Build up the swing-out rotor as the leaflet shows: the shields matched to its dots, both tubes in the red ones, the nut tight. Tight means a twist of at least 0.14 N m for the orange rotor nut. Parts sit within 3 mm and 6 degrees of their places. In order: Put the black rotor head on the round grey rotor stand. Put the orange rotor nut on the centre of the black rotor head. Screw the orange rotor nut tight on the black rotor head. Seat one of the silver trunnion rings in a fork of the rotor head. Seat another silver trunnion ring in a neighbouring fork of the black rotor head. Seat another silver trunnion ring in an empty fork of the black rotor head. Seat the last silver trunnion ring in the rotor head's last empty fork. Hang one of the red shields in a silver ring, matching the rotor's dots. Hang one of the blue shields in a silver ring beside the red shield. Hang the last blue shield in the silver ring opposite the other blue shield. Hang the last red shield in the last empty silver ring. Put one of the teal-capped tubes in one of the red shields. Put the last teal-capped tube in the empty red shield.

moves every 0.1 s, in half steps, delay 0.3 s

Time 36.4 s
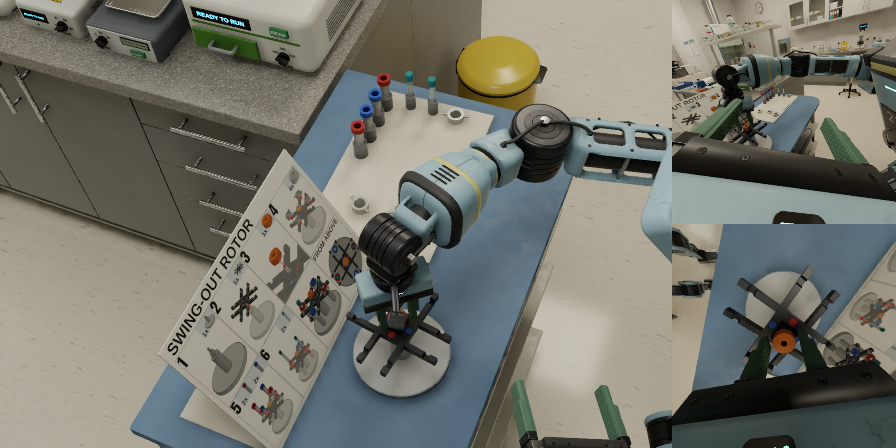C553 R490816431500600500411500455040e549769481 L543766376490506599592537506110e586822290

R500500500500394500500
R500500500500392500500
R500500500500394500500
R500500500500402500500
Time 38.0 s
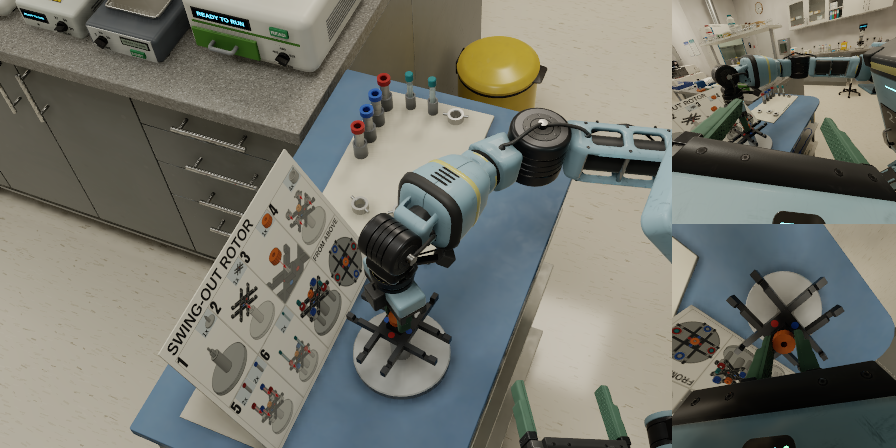C553 R490816431500600500547500412029e549770480 L543766376490506599592537507110e586822290

R499500502500602500500
R499500502500606500500
R499500502500608500500
R499500502500608500500
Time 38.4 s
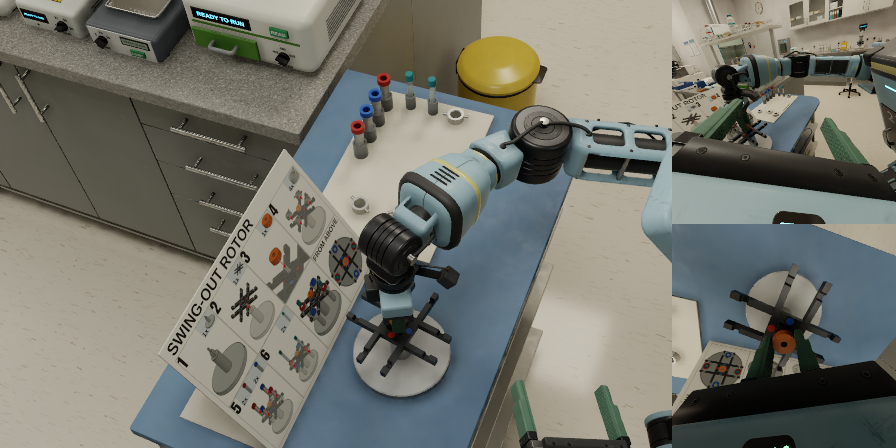C553 R490816431500600500496500400029e549769480 L543766376490506599592537507110e586822290

R499500502500608500500
R499500502500606500500
R499500502500608500500
R499500502500608500500
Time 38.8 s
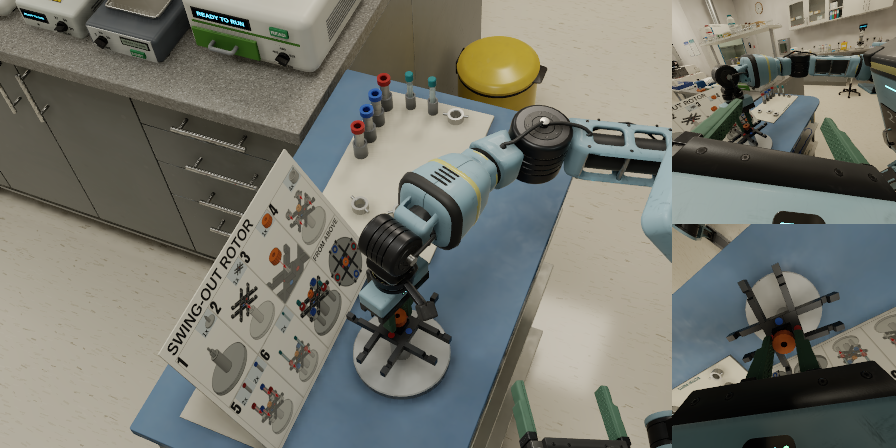C553 R490816431500600500419500442029e549769480 L543766376490506599592537507110e586822290

R499500502500608500500
R499500502500608500500
R499500502500608500500
R499500502500606500500e502492501
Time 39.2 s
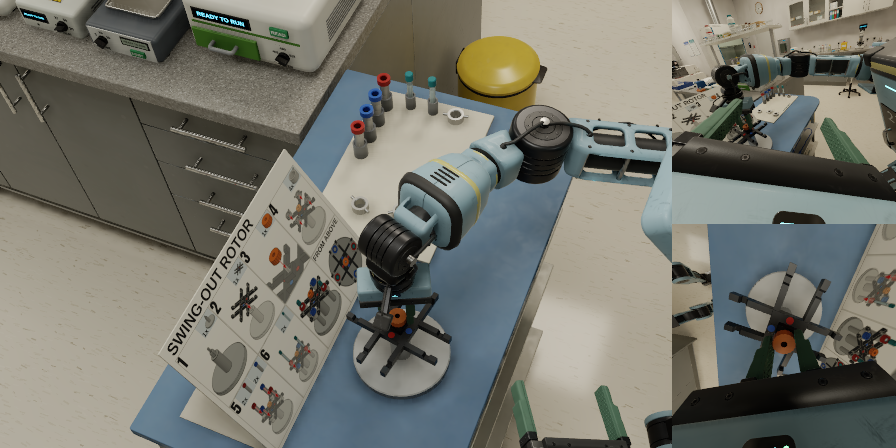C553 R490816431500600501400500509029e549769480 L543766376490506599592537507110e586822290

R499500502500608500500
R499500502500608500500
R500500500500606500500
R500500500500608500500
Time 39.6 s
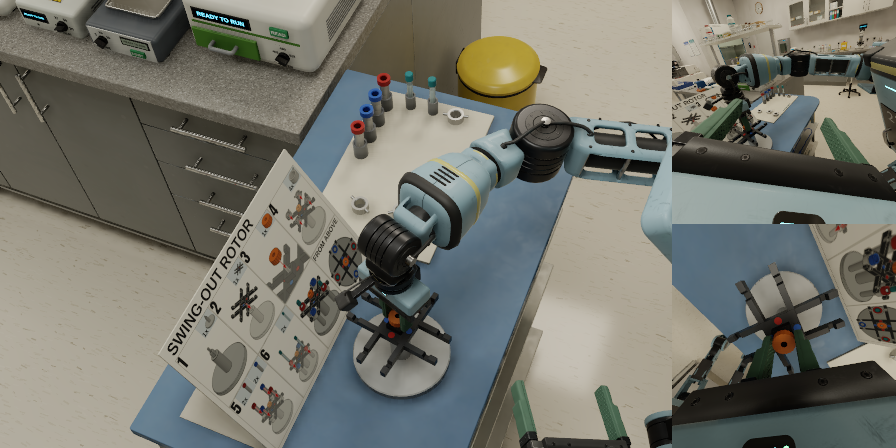C553 R490816431501600501446500584029e550767480 L543766376490506599592537507110e586822290

R500500500500608500500
R500500500500606500500
R500500500500606500500
R500500500500606500500e501490498
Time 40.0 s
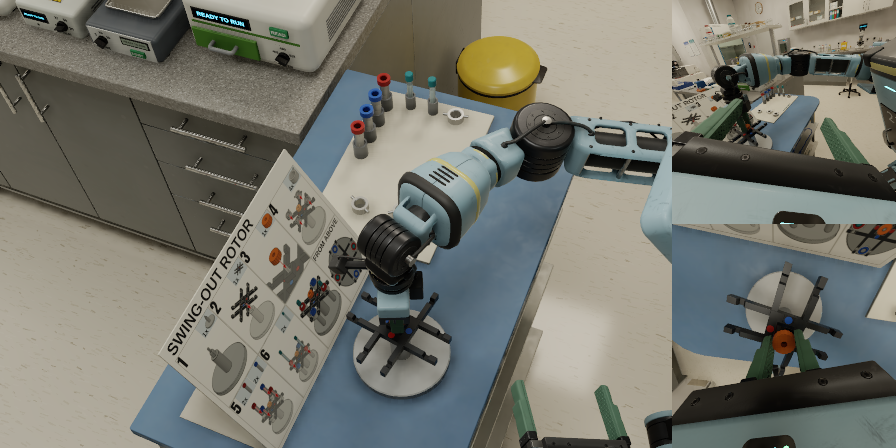C553 R490816431501600501514499599029e550767480 L543765376490506599592538506110e586822290

R500500500500608500500
R500500500500608500500
R500500500500606500500
R500500500500598500500
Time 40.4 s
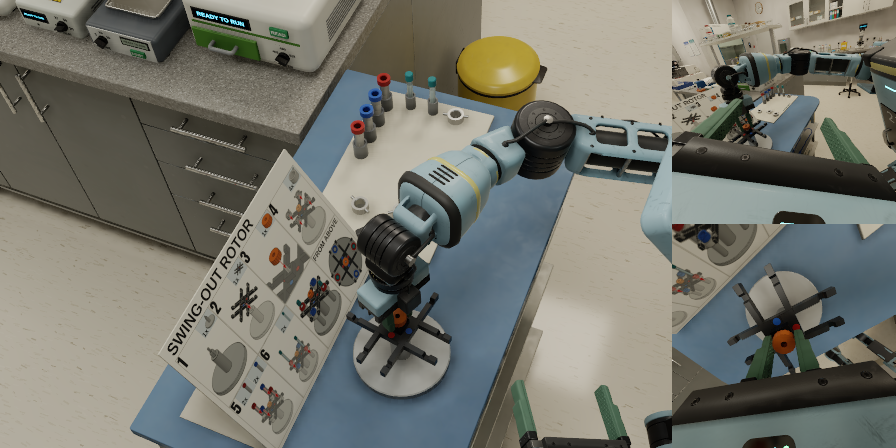C553 R490817431501600500581499559029e550766480 L543765376490506599592538506110e586822290

R500500500500584500500
R500500500500550500500
hold
hold
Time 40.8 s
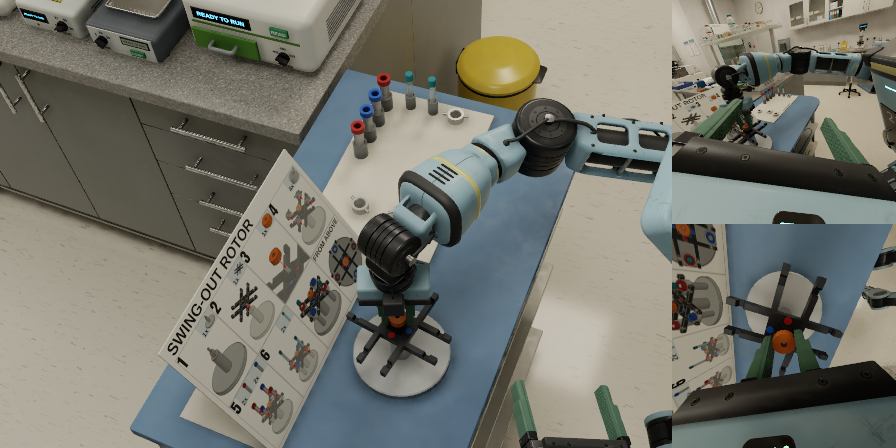C553 R490817431501600500599499487029e550765480 L543766376490506599592537506110e586822290

R500500500500500500500
R500500500500500500510
hold
hold
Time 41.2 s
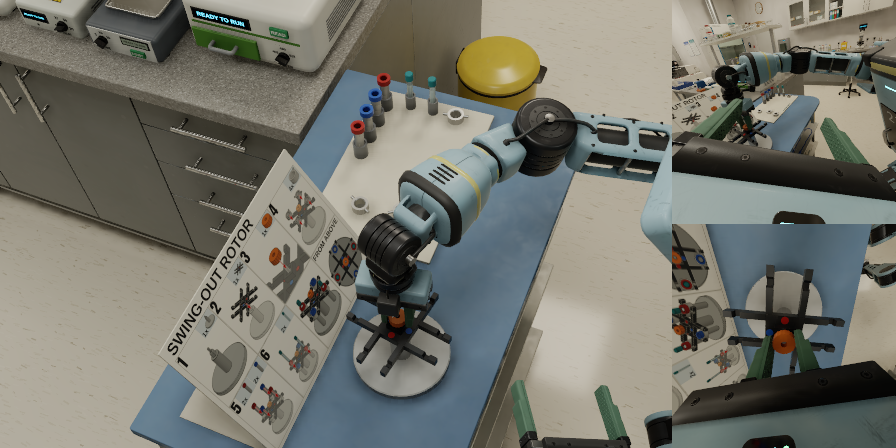C553 R490817431501600500596500473029e550764480 L543766376490506599592537507110e586822290

hold
R500500500500494500500
R500500500500464500500
R500500500500432500500
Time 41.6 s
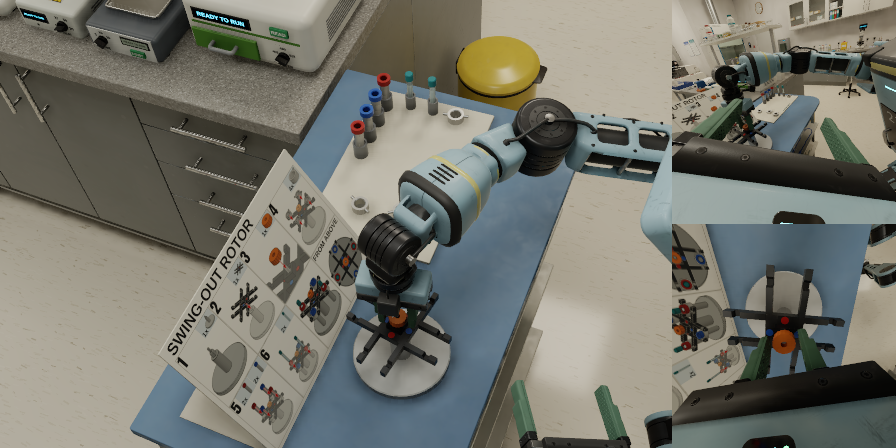C553 R490817431501600500596500473039e550764480 L543766376490506599592537507110e586822290

R500502500500410500500
R500502500500398500500
R500500500500394500500
R500500500500394500500
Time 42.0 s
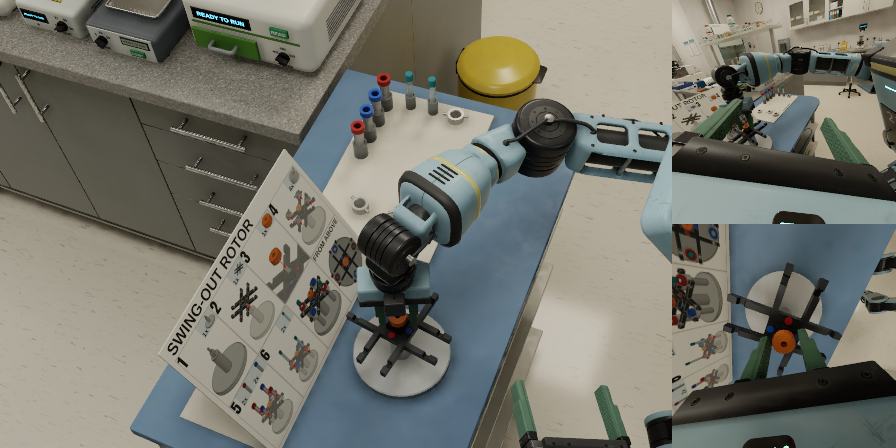C553 R490817431501600500600499508039e550765480 L543766376490506599592537507110e586822290

R500500500500392500500
R500500500500392500500
R500500500500392500500e499498497
R500500500500394500500
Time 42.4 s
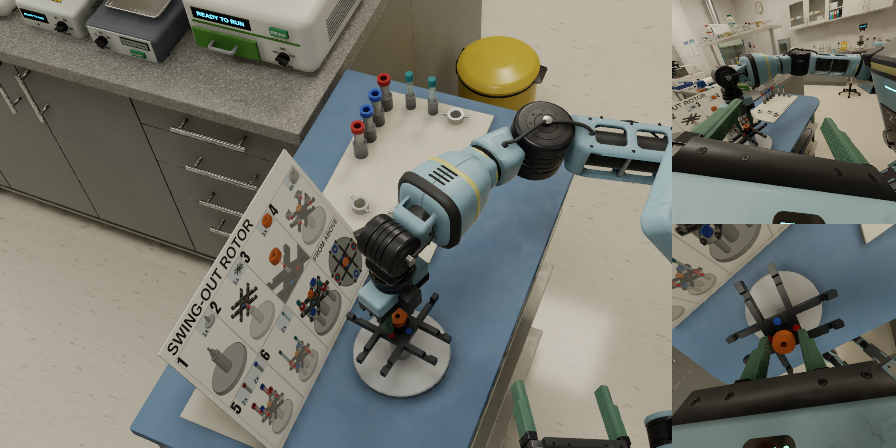C553 R490817431501600500564499577039e550766480 L543766376490506599592537507110e586822290

R500498500499394502500
R500500500500392500500
R500500500500392500500
R500502500500392500500
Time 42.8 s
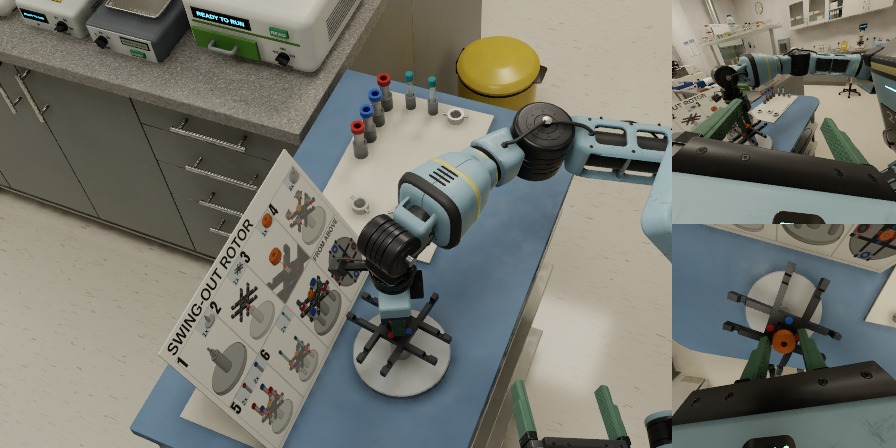C553 R491817431500600501479499598039e550767480 L543766376490506599592537507110e586822290

R499500502500394500500
R500500500500394500500
R500500500500394500500
R500500500500392500500
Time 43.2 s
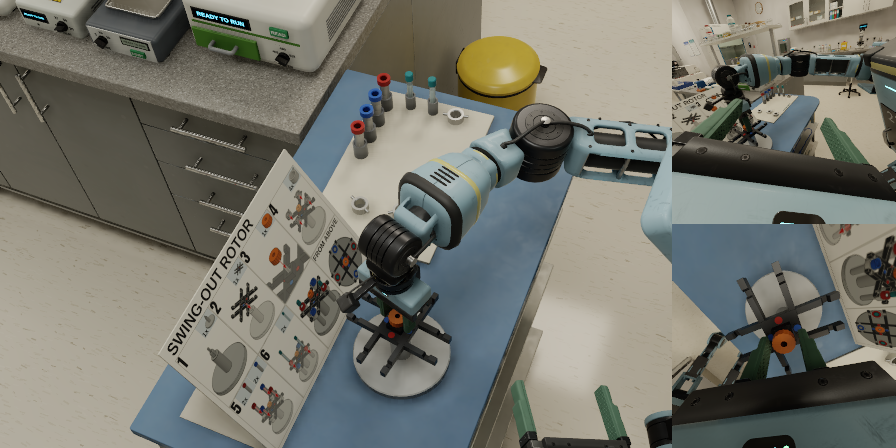C553 R490817431500600501420500560039e550768480 L543766376490506599592537507110e586822290

R500500500500392500500
R500500500500392500500
R500500500500394500500
R500500500500394500500
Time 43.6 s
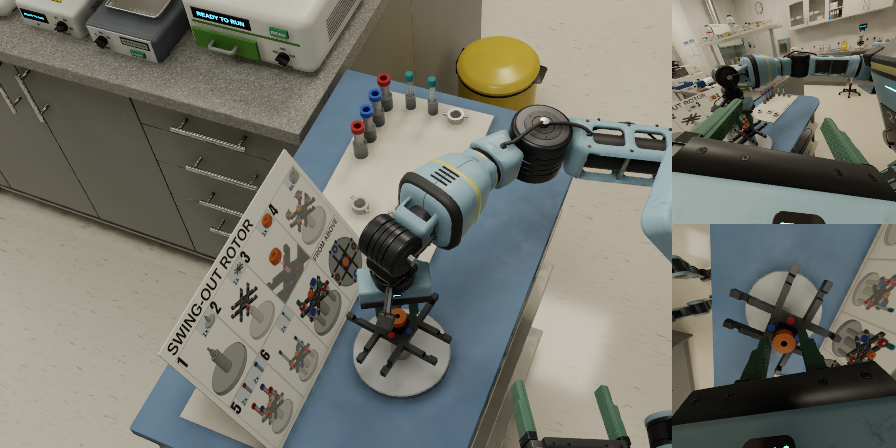C553 R490817431500600501401500484039e549769480 L543766376490506599592537507110e586822290

R500500500500394500500
R498500499500392500500
R498500499500392500500e501496498
R501500498500394500500
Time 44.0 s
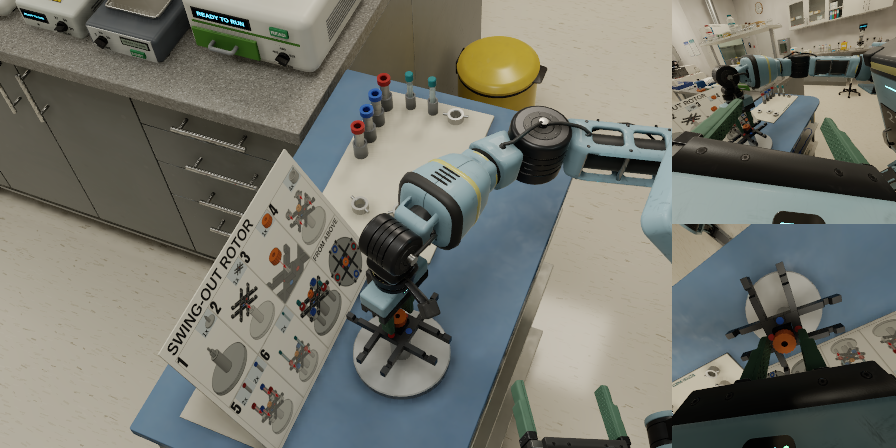C553 R490817431500600500444500417039e549770481 L543766376490506599592537507110e586822290

R501498498500402500500
R500500500500416500500
R500502500500450500500
hold
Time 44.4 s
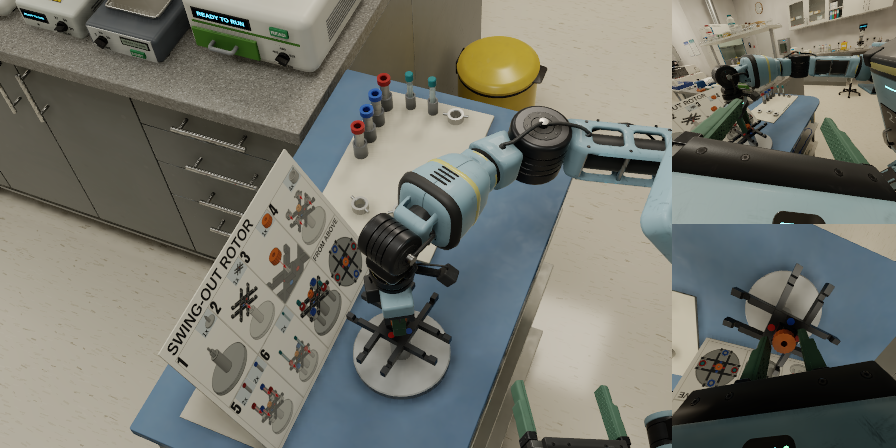C553 R490817431500600500520500402039e549770480 L543766376490506599592537507110e586822290

hold
R500498500500500500484
hold
hold
